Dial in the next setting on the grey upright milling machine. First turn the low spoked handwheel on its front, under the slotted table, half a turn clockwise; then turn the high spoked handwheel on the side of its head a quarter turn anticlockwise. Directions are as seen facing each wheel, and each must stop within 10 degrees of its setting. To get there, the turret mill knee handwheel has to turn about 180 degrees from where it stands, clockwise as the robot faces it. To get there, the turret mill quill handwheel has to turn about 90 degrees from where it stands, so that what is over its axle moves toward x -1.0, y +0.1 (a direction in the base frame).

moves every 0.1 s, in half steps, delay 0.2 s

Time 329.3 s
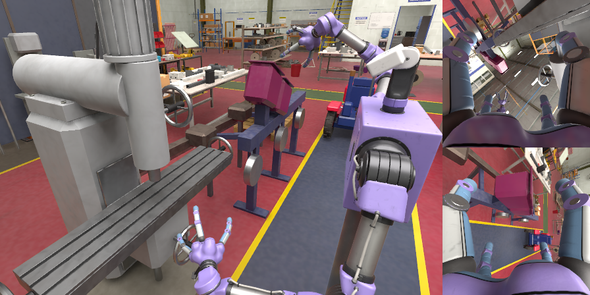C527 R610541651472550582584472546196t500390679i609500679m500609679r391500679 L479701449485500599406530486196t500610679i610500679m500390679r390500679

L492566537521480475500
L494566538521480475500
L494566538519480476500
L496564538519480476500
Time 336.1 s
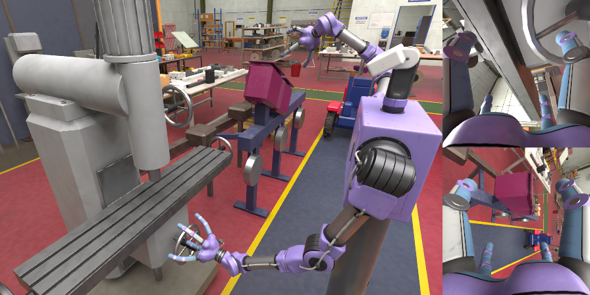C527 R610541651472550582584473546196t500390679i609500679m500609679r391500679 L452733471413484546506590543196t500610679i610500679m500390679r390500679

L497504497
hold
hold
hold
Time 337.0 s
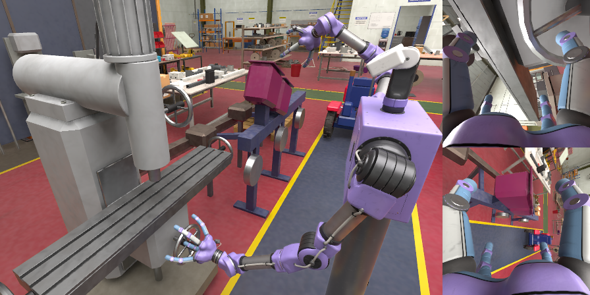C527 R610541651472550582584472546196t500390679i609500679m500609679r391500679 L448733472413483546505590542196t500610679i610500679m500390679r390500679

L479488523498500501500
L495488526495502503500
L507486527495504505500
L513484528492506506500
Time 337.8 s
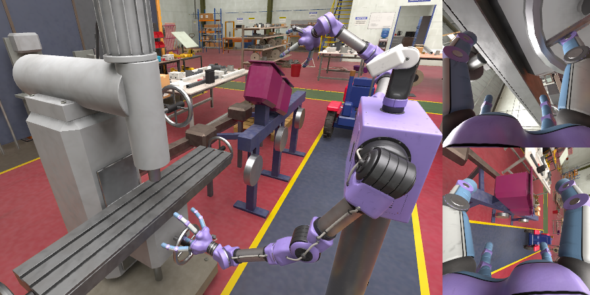C527 R610541650472550582584472546196t500390679i609500679m500609679r391500679 L445728481416482551499595532196t500612678i610500679m500390679r390500679

L533490567493512502500t500495502
L535502570494512500500
L535510570492514500500
L533520567490514499500
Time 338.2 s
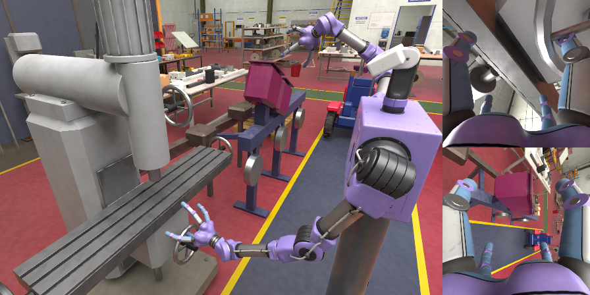C527 R610541650472550582584472546196t500390679i609500679m500609679r391500679 L451725493422484560493598516196t500607680i610500679m500390679r390500679

R501502502 L534528565487512501500t500503499
L532536563485512500500t500504498
L529542560486512498500t500505498
L524546550487510496500t500507497
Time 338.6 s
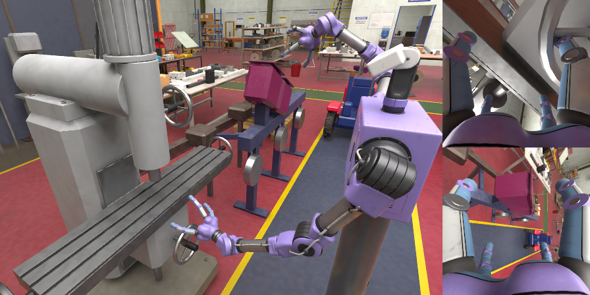C527 R610541650472550582584472546196t500390679i609500679m500609679r391500679 L456729505427491568488599500195t500605681i610500679m500390679r390500679

L520546539488508497500t500508497
L517542530490506497500t500509496
L515538521495506496500t500511496
R500500500 L513530514499504496500t500512495
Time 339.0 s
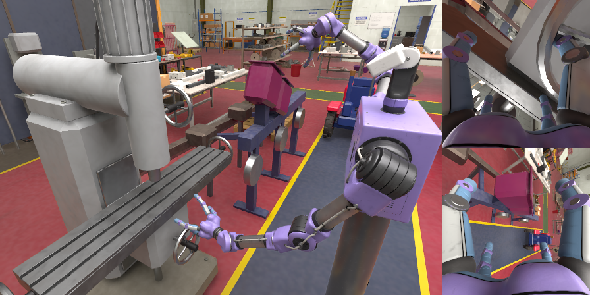C527 R610541650472550582584472546196t500390679i609500679m500609679r391500679 L460736514432501573485598485194t500604681i610500679m500390679r390500679

L512524510502502494500t500513495
L511518505t500513495
Lt500513495
Lt500513494
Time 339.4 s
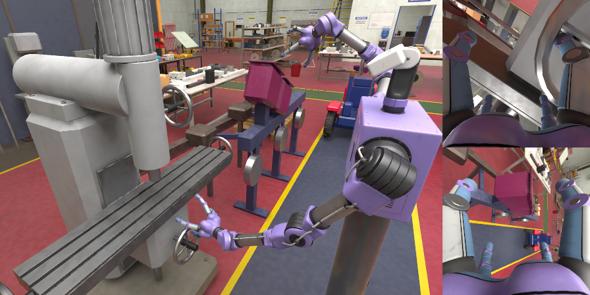C527 R611541650472550582584472546196t500390679i609500679m500609679r391500679 L460740516433505574484597479196t500606680i610500679m500390679r390500679

L511514499505500495500
Lt500512495
hold
hold
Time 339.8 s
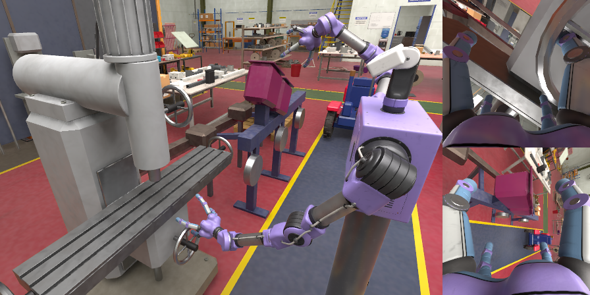C527 R611541650472550582584472546196t500390679i609500679m500609679r391500679 L460740517433504574484597480196t500609679i610500679m500390679r390500679

hold
Lt500508496
R494506498498498501500 L505510489506498493500
R486514492496494501500 L504500478512498493500t500507496
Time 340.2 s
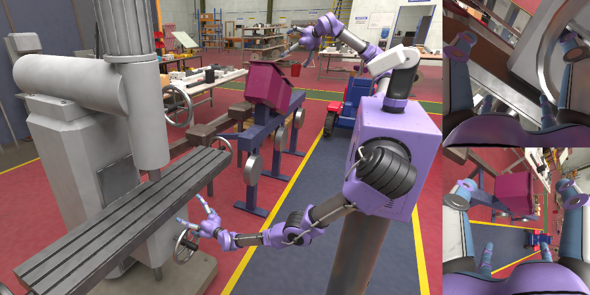C527 R610541650472550582584472546196t500390679i609500679m500609679r391500679 L461740517433503575484597481196t500612678i610500679m500390679r390500679

R475524485493488502500 L506490462516496494500
R465534476488484505500 L514484450518494495500t500505497
R455540469486480506500 L529484440516494494500t500502499
R448542463486476506500 L543488433514496495500t500499501
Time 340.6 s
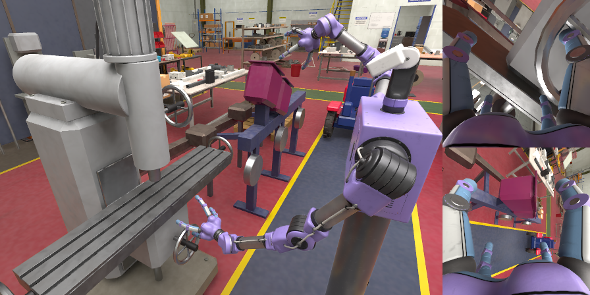C527 R608544649467552579583475550196t500390679i609500679m500609679r391500679 L461738513433500574486598487196t500615676i610500679m500390679r390500679

R443544457483474508500 L555494430509496498500t500494503
R436544455481472507500 L563500430t500493503
R430542452481472507500 L567504429
R431538448482470505500 L567504429
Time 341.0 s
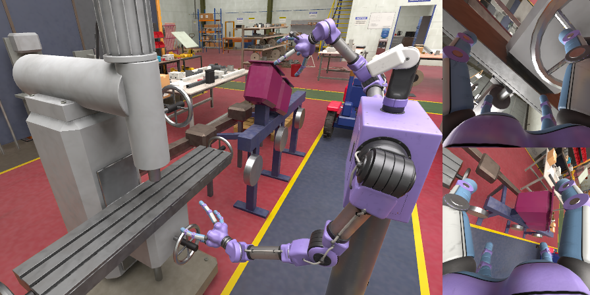C527 R594554640450558564572487568196t500390679i609500679m500609679r391500679 L470735498430496571490599496196t500613677i610500679m500390679r390500679

R430538452482470505500 L563504436
R428536453480470505500 L558504441
R422536452478470504500 L552504446
R410540448476466506500 L541504457
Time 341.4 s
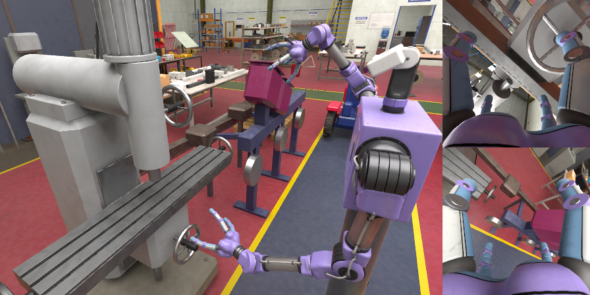C527 R581561630437562547558498581196t500390679i609500679m500609679r391500679 L482736486430496571490599496196t500610678i610500679m500390679r390500679

R408544443474466503500 L531502469
R413542447477468502500 L517500482
R410542450477468502500
R410542450475468501500 L500500500
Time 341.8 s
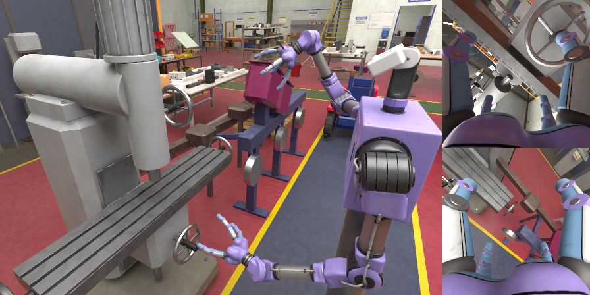C527 R564569619427565521538514591196t500390679i609500679m500609679r391500679 L491737477430495571489599496196t500610678i610500679m500390679r390500679

R410542450475468501500
R407540447477468502500
R407538447477470502500
R407536447477470502500
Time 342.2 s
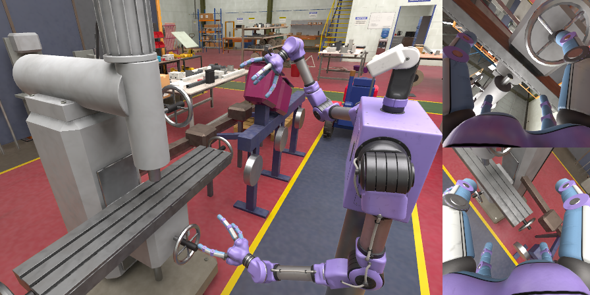C527 R542579606425565488513533594196t500390679i609500679m500609679r391500679 L492737476430495571489599496196t500610678i610500679m500390679r390500679

R405538447477468502500
R405536447476468504500
R405534447476468504500
R407534447476470504500
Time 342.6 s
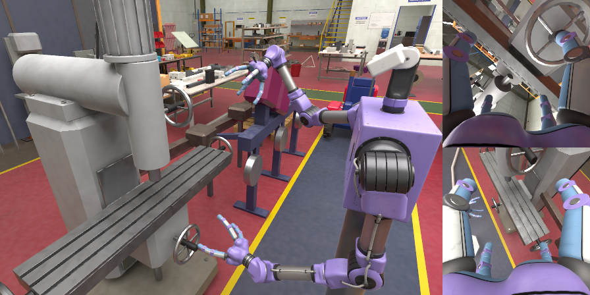C527 R523587594430559460491549587196t500390679i609500679m500609679r391500679 L492737476430495571489599496196t500610678i610500679m500390679r390500679

R409536446476470504500
R412538443476470504500
R415538439476470504500
R427536441478474504500
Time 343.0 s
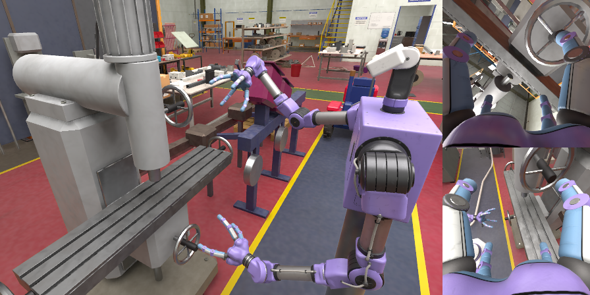C527 R506593583439549438473561574196t500390679i609500679m500609679r391500679 L492737476430495571489599496196t500610678i610500679m500390679r390500679

R441534444482480503500
R456528457487486503500
R470518467489490501500
R484510481494494500500
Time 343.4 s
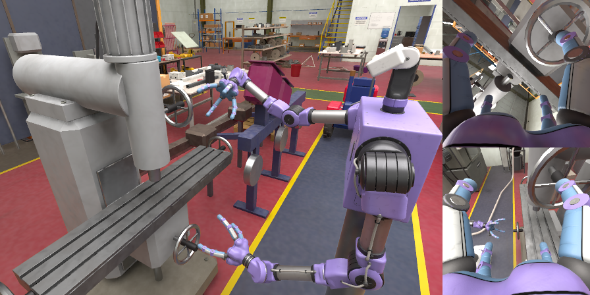C527 R489601569454535418457571555196t500390679i609500679m500609679r391500679 L492737476430495571489599496196t500610678i610500679m500390679r390500679

hold
hold
R500500500
hold
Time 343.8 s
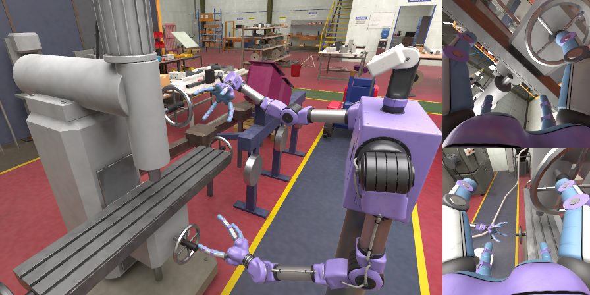C527 R486602565457532415454573550196t500390679i609500679m500609679r391500679 L492737476430495571489599496196t500610678i610500679m500390679r390500679

R495504496501500502500
R481512486502498507500
R466522472506496510500
R452528458506494514500
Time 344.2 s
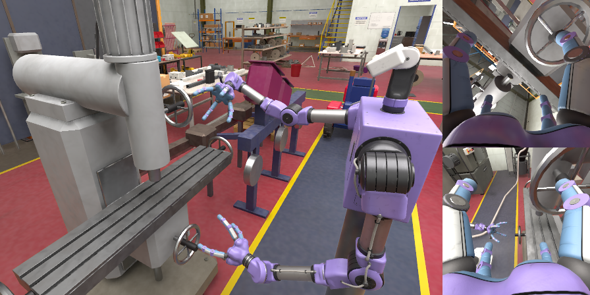C527 R486603565457532416454573551196t500390679i609500679m500609679r391500679 L492737476430495571489599496196t500610678i610500679m500390679r390500679

R449530451506496514500
R455530446506498510500
R463526446
R472518453
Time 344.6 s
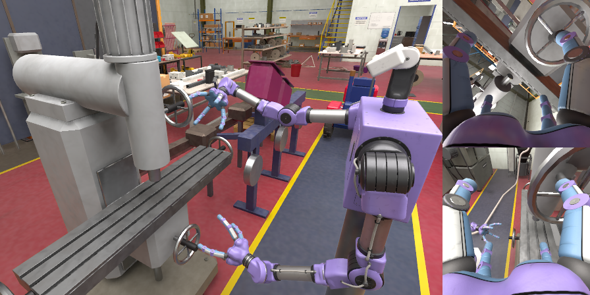C527 R476609556457531415445566552196t500390679i609500679m500609679r391500679 L492737476430495571489599496196t500610678i610500679m500390679r390500679

R481516462
R489520472499500502500
R495528482501500502500
R502532494506500502500
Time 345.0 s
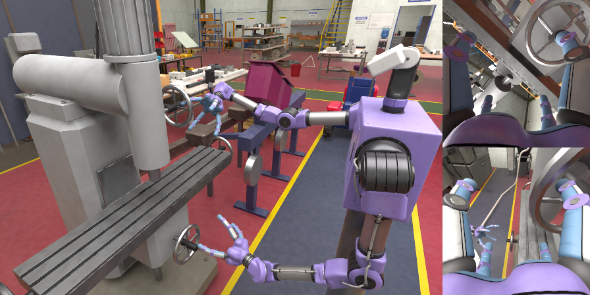C527 R471613546457532416445565553196t500390679i609500679m500609679r391500679 L492737476430495571489599496196t500610678i610500679m500390679r390500679

R506538502508500500500
R502546507513502499500
R495558509515504498500i491503504
R486564515519506499500i486505506
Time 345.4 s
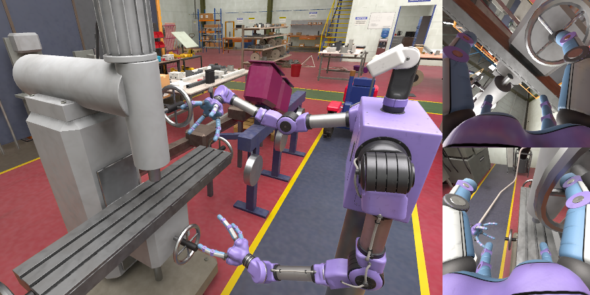C527 R471619545456534417443561555196t500390679i620496674m500609679r391500679 L492737476430495571489599496196t500610678i610500679m500390679r390500679

R476564520521508500500i484506507
R466560526521510500500i483507507
R459552528521510500500i482508507
R459538530521512500500i484509506
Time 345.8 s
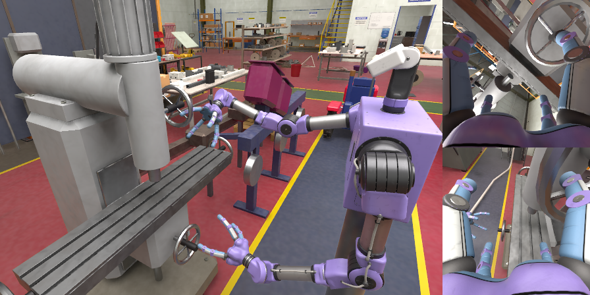C527 R467630548451544425444550566196t500390679i617495676m500609679r391500679 L492737476430495571489599496196t500610678i610500679m500390679r390500679

R463526529517512498500
R468518524513512497500i493510502
R474512520511512497500i496511501
R481508516507510496500i499512500
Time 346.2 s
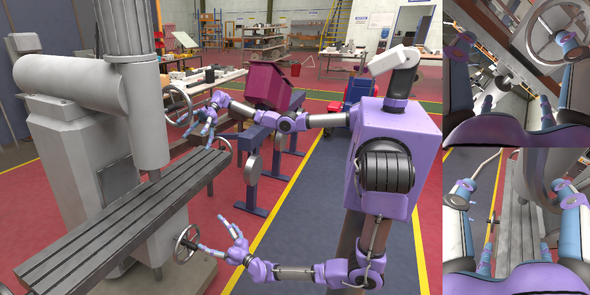C527 R459636554445552434446539575196t500390679i603495681m500609679r391500679 L492737476430495571489599496196t500610678i610500679m500390679r390500679

R489506511504508495500i502513499
Ri504513499
R498504506499504496500i506512498
Ri507510498
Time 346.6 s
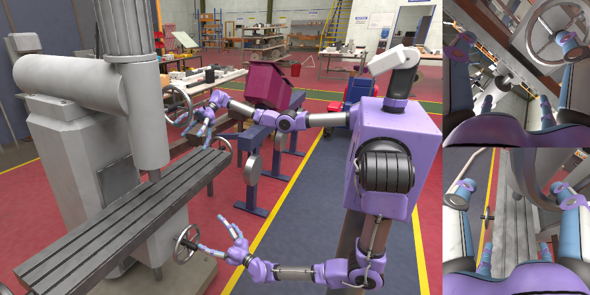C527 R456637556442555440450534579196t500390679i601499682m500609679r391500679 L492737476430495571489599496196t500610678i610500679m500390679r390500679

Ri507509497
Ri508508496
R499500504i508508496
R506496502493500496500i509508496
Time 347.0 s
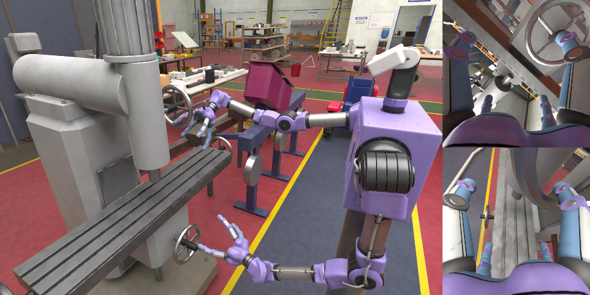C527 R456638556442556440450533580196t500390679i604501681m500609679r391500679 L492737476430495571489599496196t500610678i610500679m500390679r390500679

R516492500489496495500i510507496
R531480507485494494500i510505496
R545470517485494494500i508503496
R556460530485498494500i505503497
R564452540488502492500i500497500
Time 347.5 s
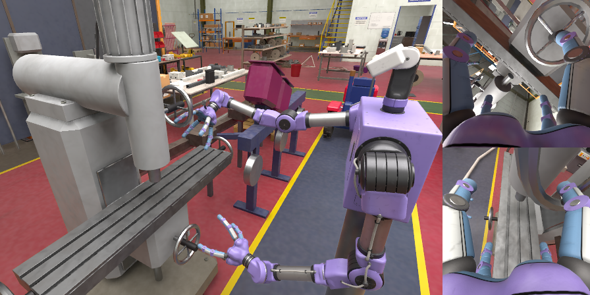C527 R459636556446554436448538576196t500390679i611506678m500609679r391500679 L492737476430495571489599496196t500610678i610500679m500390679r390500679

R566446547490504491500i496493502
R565446549490504491500i495493503
R565446549490506491500i496496502
R567446550491506489500
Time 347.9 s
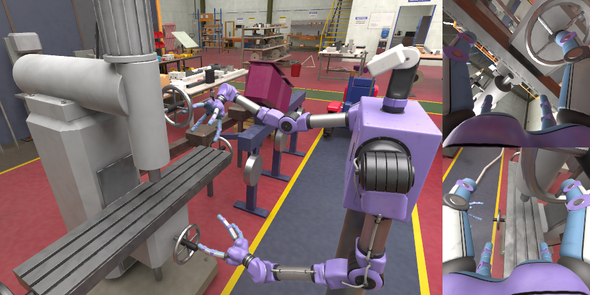C527 R472627563447551432451547573196t500390679i614504677m500609679r391500679 L492737476430495571489599496196t500610678i610500679m500390679r390500679

R563450544492506490500
R552454537492504490500
R540466528494504492500
R530474519495502495500
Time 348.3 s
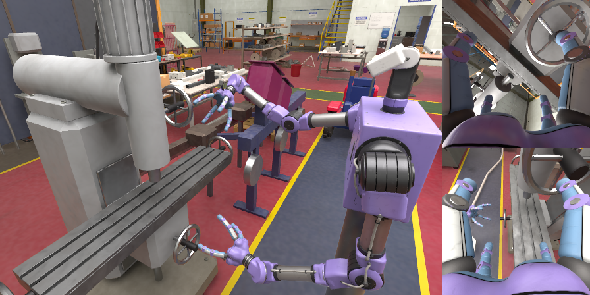C527 R485616573447550432458554573196t500390679i610500679m500609679r391500679 L492737476430495571489599496196t500610678i610500679m500390679r390500679

R518488511
hold
R500500500500500500500
hold
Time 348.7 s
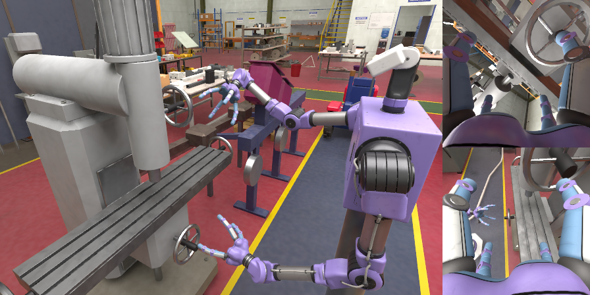C527 R492610577448550431462558572196t500390679i610500679m500609679r391500679 L492737476430495571489599496196t500610678i610500679m500390679r390500679

hold
hold
hold
hold
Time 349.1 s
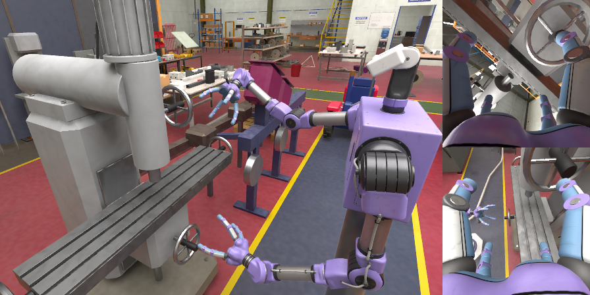C527 R492610577448550431462558572196t500390679i610500679m500609679r391500679 L492737476430495571489599496196t500610678i610500679m500390679r390500679

hold
hold
hold
hold
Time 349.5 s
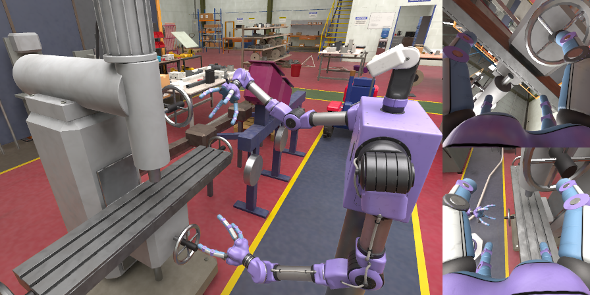C527 R492610577448550431462558572196t500390679i610500679m500609679r391500679 L492737476430495571489599496196t500610678i610500679m500390679r390500679

hold
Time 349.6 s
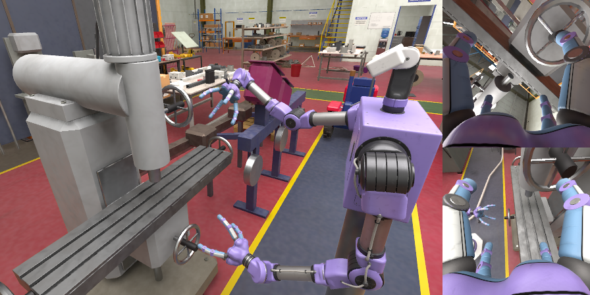C527 R492610577448550431462558572196t500390679i610500679m500609679r391500679 L492737476430495571489599496196t500610678i610500679m500390679r390500679

hold
hold
hold
hold
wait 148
done
